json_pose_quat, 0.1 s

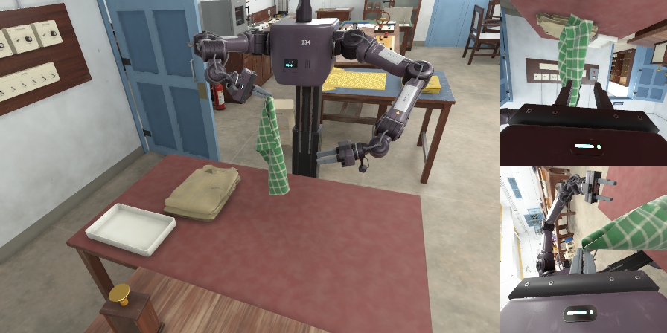R 507 -13 541, -44 76 -47, 24 -41 -88, 2. L 528 198 318, 20 -94 -26, 98 21 0, 40. Base. Camera 1503 364 932, -75 -36 -55, -39 92 -7
{"right": {"position": [0.507, -0.013, 0.541], "rotation": [0.496, -0.829, -0.222, 0.133], "gripper": 0.002}, "left": {"position": [0.528, 0.198, 0.318], "rotation": [0.474, 0.498, 0.618, -0.382], "gripper": 0.040}, "base": [0.000, 0.000, 0.000]}

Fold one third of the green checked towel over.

{"right": {"rotation": [0.496, -0.829, -0.223, 0.133], "gripper": 0.000}, "left": {"position": [0.528, 0.197, 0.318]}}
